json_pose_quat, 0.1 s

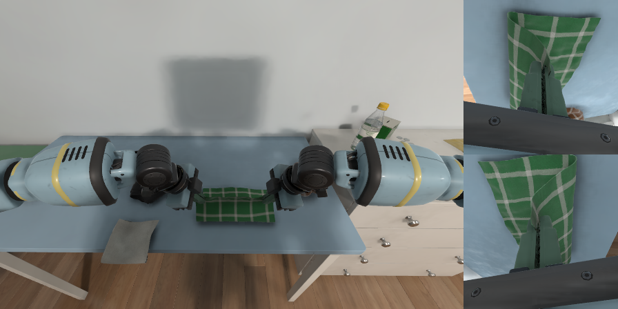R 511 -106 894, 26 34 -90, -95 -6 -29, 2. L 512 94 895, 25 -34 -91, 95 -6 29, 2. Base. Head 0 40. Camera 190 0 1341, 77 0 -64, 0 -100 0
{"right": {"position": [0.511, -0.106, 0.894], "rotation": [0.217, -0.728, 0.650, 0.017], "gripper": 0.002}, "left": {"position": [0.512, 0.094, 0.895], "rotation": [0.215, 0.729, 0.649, -0.018], "gripper": 0.002}, "base": [0.000, 0.000, 0.000], "head": [0.001, 0.698]}

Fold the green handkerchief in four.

{"right": {"position": [0.524, -0.106, 0.892], "rotation": [0.186, -0.726, 0.660, 0.052], "gripper": 0.000}, "left": {"position": [0.525, 0.094, 0.893], "rotation": [0.180, 0.728, 0.659, -0.051], "gripper": 0.000}}
